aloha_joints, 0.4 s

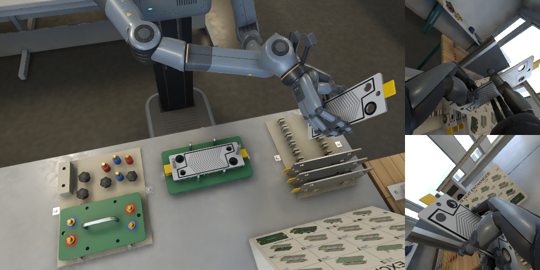R joints 77 -3 -70 57 3 -47 171, 670 329 312, 41 89 -22, 86 -46 -23, 87, tips 17 -5 123, 28 100 125, 6 96 125, -17 98 121. L joints 0 18 -8 119 -32 -55 143, 610 328 265, 97 -22 -10, -19 -96 21, 0, tips 16 -37 124, 24 -54 125, 6 -53 124, -14 -43 56. Torso joints 626. Base. Camera 942 -108 803, -50 14 -86, 24 97 2
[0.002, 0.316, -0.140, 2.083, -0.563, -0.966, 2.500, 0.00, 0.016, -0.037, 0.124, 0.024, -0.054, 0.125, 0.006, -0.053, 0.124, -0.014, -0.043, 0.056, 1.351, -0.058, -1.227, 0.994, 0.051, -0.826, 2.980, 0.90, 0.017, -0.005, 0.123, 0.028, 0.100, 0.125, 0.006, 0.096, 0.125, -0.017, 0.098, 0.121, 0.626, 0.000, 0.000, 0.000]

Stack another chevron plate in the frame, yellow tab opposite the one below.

[0.004, 0.316, -0.140, 2.081, -0.564, -0.964, 2.501, 0.06, 0.016, -0.035, 0.123, 0.024, -0.057, 0.126, 0.006, -0.057, 0.124, -0.014, -0.043, 0.056, 1.351, -0.055, -1.227, 1.001, 0.057, -0.829, 2.975, 0.75, 0.017, 0.010, 0.126, 0.028, 0.092, 0.127, 0.006, 0.090, 0.124, -0.017, 0.094, 0.122, 0.626, 0.000, 0.000, 0.000]
